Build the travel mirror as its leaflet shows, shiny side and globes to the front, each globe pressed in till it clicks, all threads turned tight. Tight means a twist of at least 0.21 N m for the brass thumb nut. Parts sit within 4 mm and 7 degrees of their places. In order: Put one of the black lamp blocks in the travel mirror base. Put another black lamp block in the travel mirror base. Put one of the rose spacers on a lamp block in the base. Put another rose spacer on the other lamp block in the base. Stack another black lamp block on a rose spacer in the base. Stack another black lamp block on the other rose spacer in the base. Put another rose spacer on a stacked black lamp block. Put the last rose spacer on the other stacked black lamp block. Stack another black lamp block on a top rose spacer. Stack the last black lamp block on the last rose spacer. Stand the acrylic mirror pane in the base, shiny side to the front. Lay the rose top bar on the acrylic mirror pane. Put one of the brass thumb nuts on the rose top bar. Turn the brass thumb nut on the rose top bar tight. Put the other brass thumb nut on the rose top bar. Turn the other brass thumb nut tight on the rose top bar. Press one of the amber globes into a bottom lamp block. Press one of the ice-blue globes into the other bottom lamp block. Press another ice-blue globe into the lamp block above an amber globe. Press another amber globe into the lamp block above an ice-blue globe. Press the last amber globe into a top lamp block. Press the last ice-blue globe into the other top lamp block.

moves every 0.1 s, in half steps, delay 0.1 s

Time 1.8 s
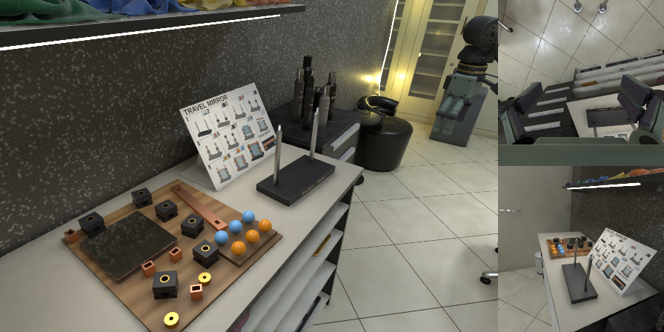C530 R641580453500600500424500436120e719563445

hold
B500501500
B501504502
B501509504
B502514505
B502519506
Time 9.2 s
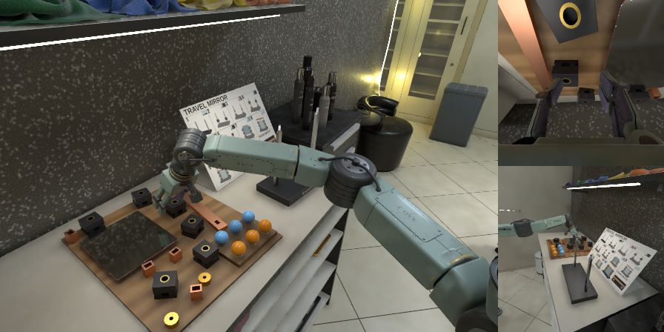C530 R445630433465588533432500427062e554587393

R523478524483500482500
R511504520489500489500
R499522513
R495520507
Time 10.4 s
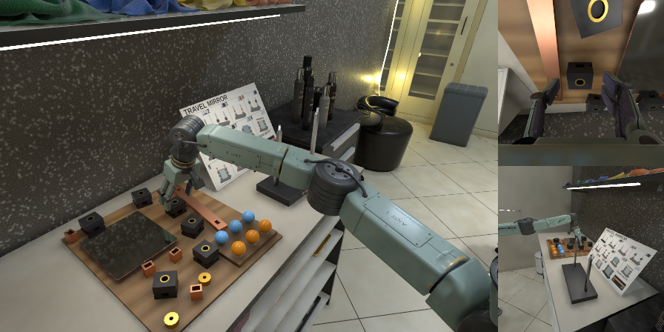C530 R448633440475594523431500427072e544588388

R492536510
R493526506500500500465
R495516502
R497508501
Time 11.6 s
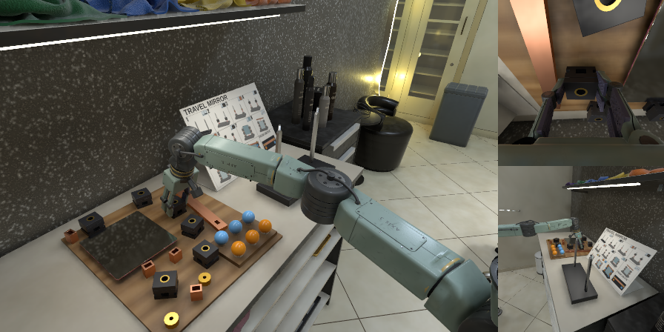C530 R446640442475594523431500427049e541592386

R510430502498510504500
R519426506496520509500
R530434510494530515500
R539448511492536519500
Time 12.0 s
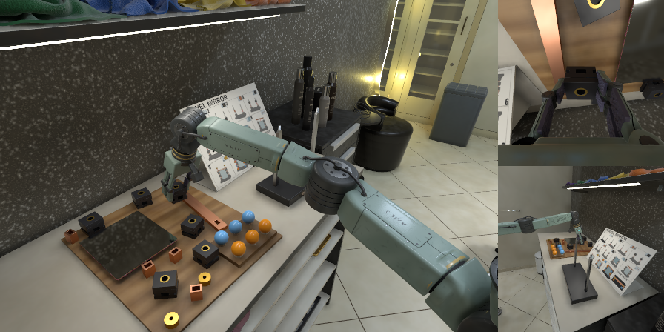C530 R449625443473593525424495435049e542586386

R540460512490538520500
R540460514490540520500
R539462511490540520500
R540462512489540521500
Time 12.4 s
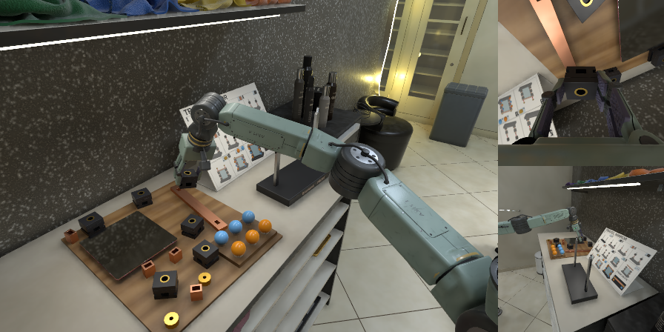C530 R457616446467590528410479461049e557581393

R542464513487538523500
R540466514487538523500
R538468513489538521500
R540466512489538521500e553498513
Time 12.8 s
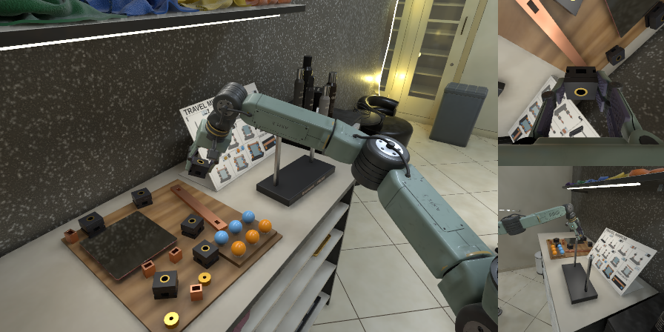C530 R466608448461587530408461491049e570579397

R540466512487536523500
R540470514486536524500
R538470513486536524500
R539470511486534524500
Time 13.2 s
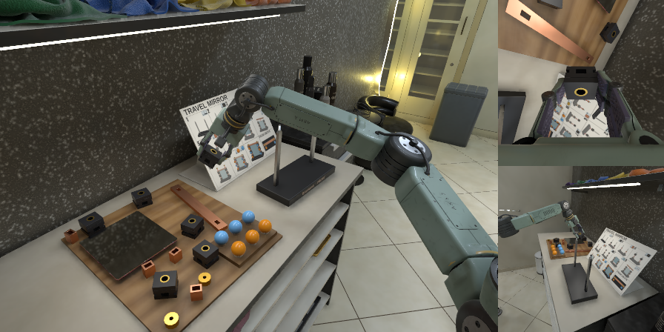C530 R475601451454582534418446521049e582578400

R540470512486534524500
R542472515486534524500
R540472514485534526500
R540474512485534526500
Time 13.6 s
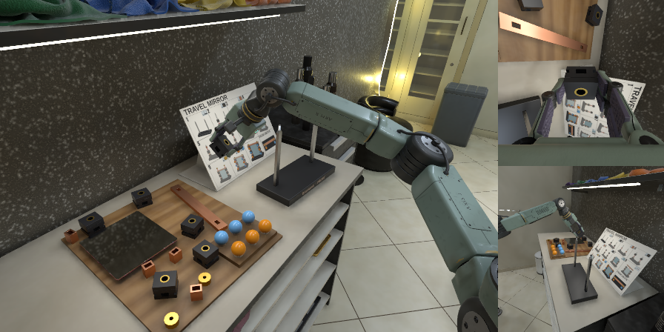C530 R484594454449577539439436546049e594578400

R540474512484532528500
R540474512484532528500
R540474514484532528500
R540474514484530528500
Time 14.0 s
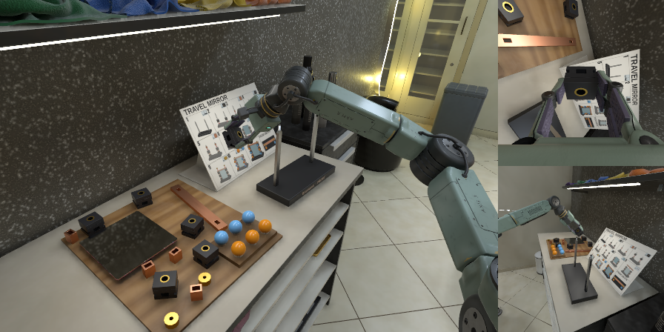C530 R493589457443570544467432566049e605579400

R540478512484528530500
R542478513483530532500
R542478513484528530500
R542478513484526530500
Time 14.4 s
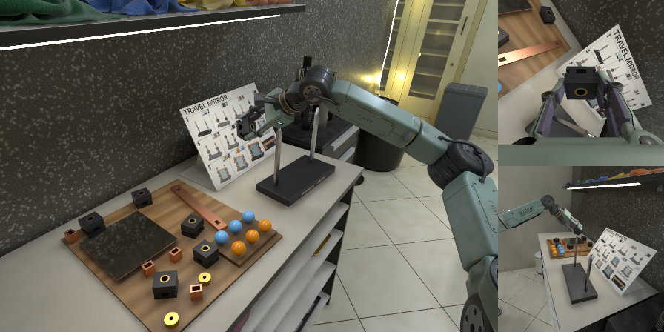C530 R502583459438562549499437578049e615582399

R542480515483528532500
R542480515482526534500
R542482513482524534500
R544482514482524534500
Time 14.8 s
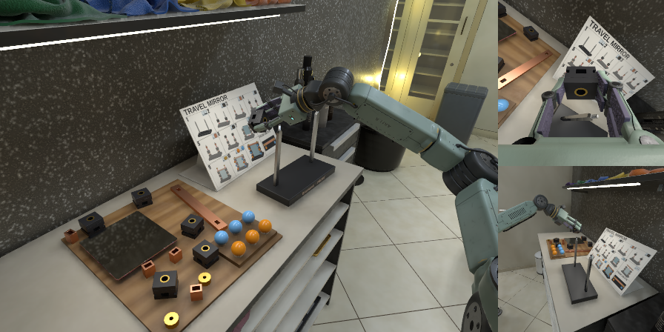C530 R511579462435553554529452583049e624586397

R544482514480524533500
R542482513482522534500
R544486514481522536500
R543488515481522536500
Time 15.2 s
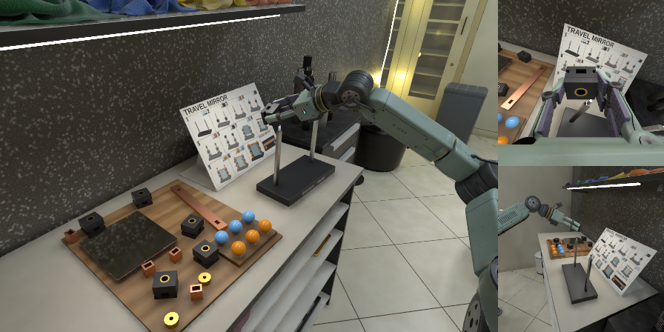C530 R521575465432544559553474581049e632592394

R536498517483518532500
R530512516486514529500
R514522514492508519500
R499528513497504507500
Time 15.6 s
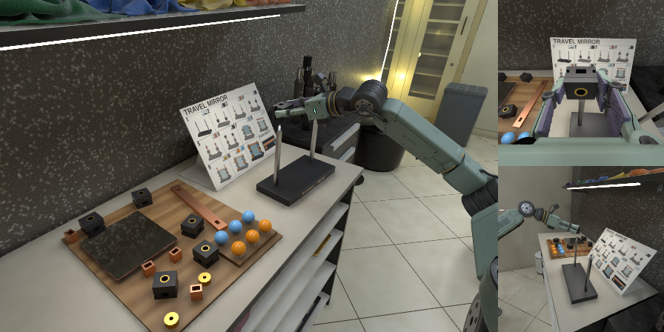C530 R529576469431535563567498575049e638601392

R493520506499502502500
hold
hold
R502500501
hold
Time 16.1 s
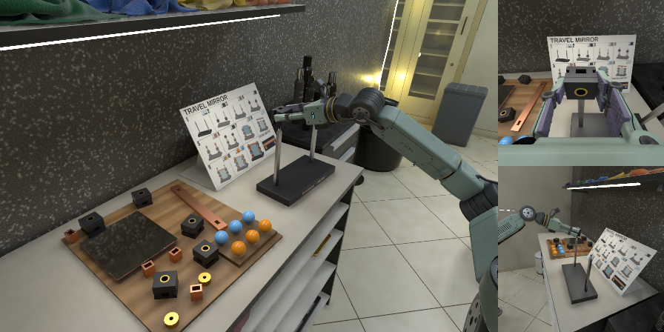C530 R528579470431534564567500574049e638604392

hold
hold
R500510500
R500522500
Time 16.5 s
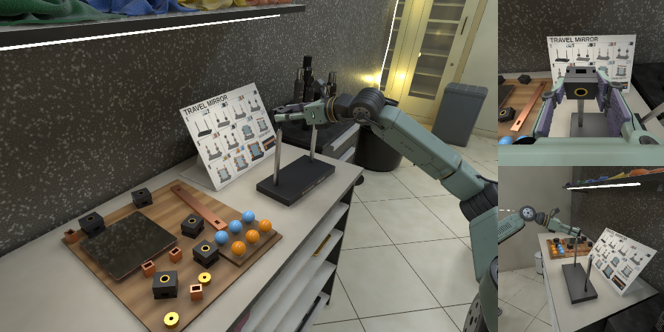C530 R528579470431534564567499574049e638604392

R500526500499500502500
R500524500
R500524500
R500526500
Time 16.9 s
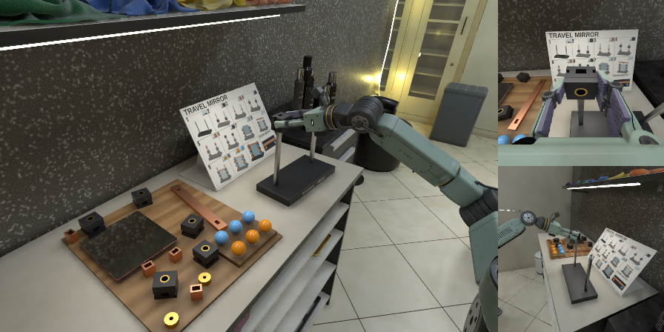C530 R528585470430534563567500574049e639608392

R500530500
R500538500
R500554500
R500570500
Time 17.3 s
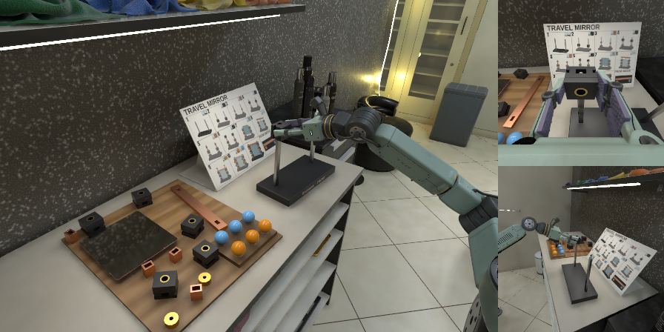C530 R528593470431534564567500574049e640613391

R500576500
R500580500498500499500
R500578500
R500580500
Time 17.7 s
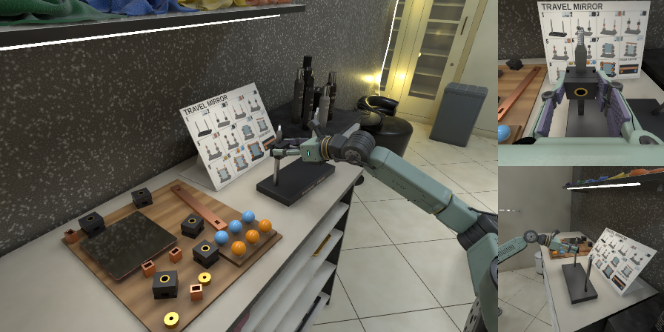C530 R528610470431534563567501574049e641624388

R500578500
R500578500
R500574500
R500566500e501536481
